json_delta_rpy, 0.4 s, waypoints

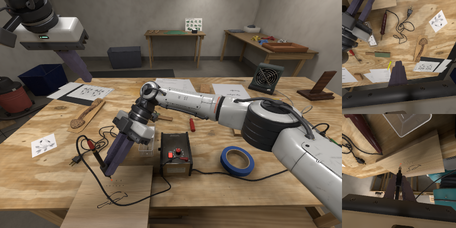R 374 187 87, -57 51 -64, -67 -75 0, 18. L 565 265 288, 43 1 -90, -2 100 0, 0. Base. Head 0 39. Camera 156 0 469, 78 0 -63, 0 -100 0

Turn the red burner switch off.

{"right": {"position": {"x": -0.7, "y": -0.2, "z": 2.7}, "rotation": {"roll": 0.4, "pitch": -0.2, "yaw": 0.0}, "grip": 0.00}, "left": {"position": {"x": 0.0, "y": -0.4, "z": 0.0}, "rotation": {"roll": -0.6, "pitch": 0.0, "yaw": -0.2}}, "base": {"forward": 0.0, "left": -0.1, "turn_left": 0.0}, "head": {"pan": 0.0, "tilt": -0.1}}
